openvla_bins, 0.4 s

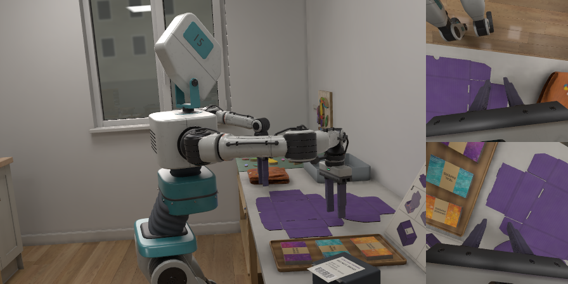R 423 238 1368, 7 98 16, -26 -14 96, 59. L 227 180 1784, 6 98 17, -26 -15 95, 38. Base. Camera 559, -7 -98 -17

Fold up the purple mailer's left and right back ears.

129 147 131 128 128 128 2 129 147 131 128 128 128 0 128 128 128
